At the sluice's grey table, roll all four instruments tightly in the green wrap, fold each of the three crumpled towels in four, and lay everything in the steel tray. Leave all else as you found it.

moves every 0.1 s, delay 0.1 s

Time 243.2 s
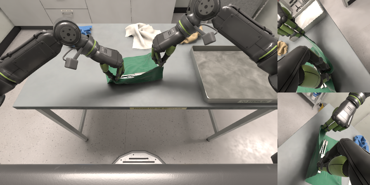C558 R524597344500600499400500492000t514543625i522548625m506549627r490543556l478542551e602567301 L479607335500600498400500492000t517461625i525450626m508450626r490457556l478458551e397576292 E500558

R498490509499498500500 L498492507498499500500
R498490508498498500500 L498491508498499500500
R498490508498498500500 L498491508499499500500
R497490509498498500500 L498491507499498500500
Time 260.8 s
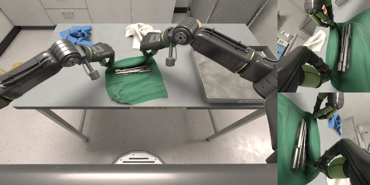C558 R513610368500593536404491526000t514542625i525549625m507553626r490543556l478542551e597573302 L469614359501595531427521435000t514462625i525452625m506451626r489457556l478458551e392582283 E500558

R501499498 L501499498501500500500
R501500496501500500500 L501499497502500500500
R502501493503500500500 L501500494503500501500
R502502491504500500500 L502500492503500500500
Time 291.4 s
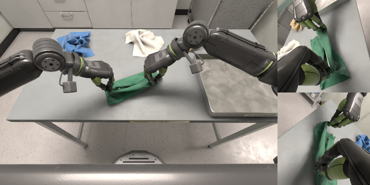C558 R517610329500600503400500492000t515539625i526547625m507549626r490543556l478542551e606570298 L472610322501600499411500454000t515457625i524446627m506453626r490457556l478458551e384572279 E500558

R504514481504500501500 L504514482501499500500
R503516482504500501500 L503515485
R503517484504500501500 L502515487
R502515487504500501500 L502514488
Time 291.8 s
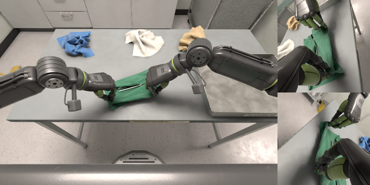C558 R518617321498600509400499492000t515539625i526547625m507549626r490543556l478542551e611573292 L473616315500600500412500453000t515457625i524446627m506453626r490457556l478458551e383575275 E500558

R502512489503500500500 L502512490
R501509492502500500500 L502508493
R501505495 L501505496
R501502497
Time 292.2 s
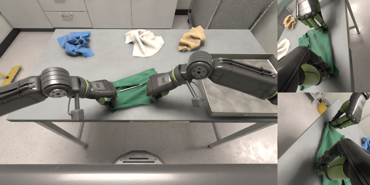C558 R519622318497599513400498492000t515539625i526547625m507549626r490543556l478542551e614575288 L474621311500600500412500453000t515457625i524446627m506453626r490457556l478458551e382577273 E500558

hold
hold
hold
R501499499501500500500t503528488i494491496m498488493r500500501l500500501 L500499498t503475488i497515494m499511493
R502499498t502511495i497502500m499502497r500498503 Lt501493495i499502497m500497497r500500503l500501501
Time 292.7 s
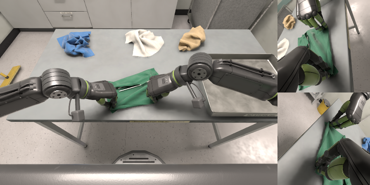C558 R519622317497599513400498492000t515539625i526547625m507549626r490543556l478542551e614576287 L474622311500600500412500453000t515457625i524446627m506453626r490457556l478458551e382577273 E500558

R502499498t501490499i499517501m500518500r500497506l501498505 L500500499t500513499i500488499m501483499r500502505l500501504
R502500499t500482500i500520501m499519500r500498508l501497507 L500500499t499521500i500483500m500478500r500503508l501502505
R503500499t500478500i499522499m500521500 L500500499t498525501i500482500m500477501
R503500499t500488500i499512499m500510500r500500504l500499504 L499500498t499514501i500491500m500488501r500501505
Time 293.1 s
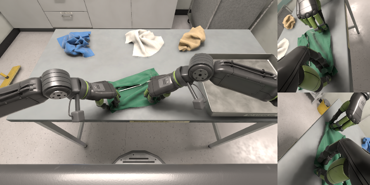C558 R520622317497599514400498492022t515528624i525564626m506566625r490540563l479539557e615576287 L474622311500600500412500453021t515471624i524433626m506435625r490459563l478460555e382578272 E500558

R503499498i499504499m500504500r500500502 Lt500504500m500496500r500500502l500500502
R502499498t500501500 L500500499r500500502
Rm500499500 Li500501500m500501500r500500501l500500502
hold
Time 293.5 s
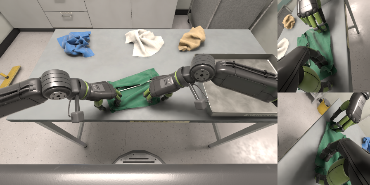C558 R521622317497599514400498492036t515521624i524572625m506572625r490540566l479539559e615575286 L473622311500600500412500453036t515479624i524428626m506427625r490460566l478460557e382577272 E500558

Ll500500501
hold
Ll501500501
R500497500499501500500 L500498498
R500494501498503500500 L499496498
R498489503497506500500 L498494499
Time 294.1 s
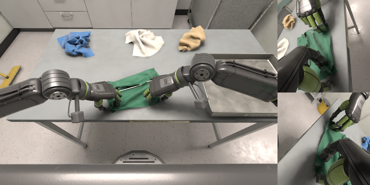C558 R521622317497599513400498493035t515522624i523572625m506572625r490540566l479539559e615575286 L473622311500600500412500453035t515479624i524428625m506428625r490460566l479460559e382577272 E500558

R497485505495509500500 L497491499l500501500
R497482507494512500500 L497489498
R496481508494513500500 L497488497
R494484509495514500500 L496488498
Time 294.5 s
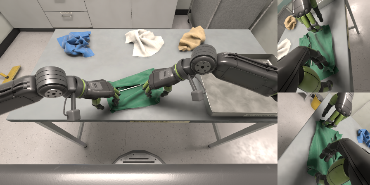C558 R520616320499600505400499508035t515522624i523572625m506572625r490540566l479539559e614573288 L472618310500600500412500453035t515479624i524428625m506428625r490460566l479461559e381576271 E500558

R492487509496515500500 L496488498
R491491509498516500500 L495489498
R490495509499516500500e492497509 L494490498500501500500
R490497509500515500500 L492492498500502500500
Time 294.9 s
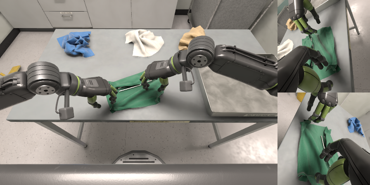C558 R516611324500600500405500531035t515522624i523572625m506572625r490540566l479539559e611572292 L470614310500600500412500453035t515479624i524428625m506428625r490460566l479461559e379573270 E500558

R489497510500515500500 L490494498500502500500
R489497509500516500500 L489496498500502500500
R489497509500516500500 L489497499500502500500
R489498509500516500500 L489497498500503500500
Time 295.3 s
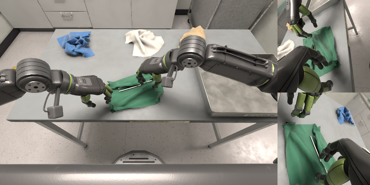C558 R512610328500600500415500552035t515522624i523572625m506572625r490540566l479539559e606572296 L466612309500600500410500456035t515479624i524428625m506428625r490460566l479461559e377569267 E500558

R489498510500516500500 L488496498500503500500
R489498510501516500500 L488496498500502500500
R489498510501516500500 L489497498500502500500
R489498509500516500500 L489497498500503500500
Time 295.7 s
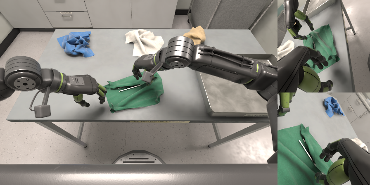C558 R506610333500600500430500571035t515522624i523572625m506572625r490540566l479539559e599574301 L460610309500600500409500460035t515479624i524428625m506428625r490460566l479461559e374565262 E500558

R489497509500516500500 L489497498500503500500
R490497509500516500500 L489497498500502500500
R490498509500515500500 L489497498500502501500
R491498508501513500500 L490497498500503501500
